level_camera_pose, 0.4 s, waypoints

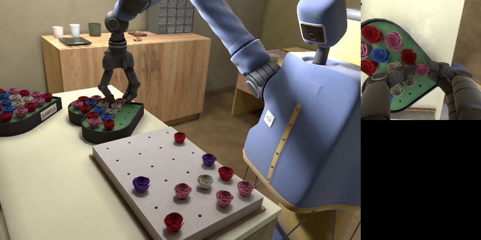R -190 404 966, 1 100 2, 80 -2 60, 36, tips 0 -30 177, 15 28 178, -15 29 178. Base. Camera 1256, 3 44 90, 100 -8 0
R452601492501600502580498560036t500500500i500500500m500500500 B500500500

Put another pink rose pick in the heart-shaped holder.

R454592489501600501580499560036
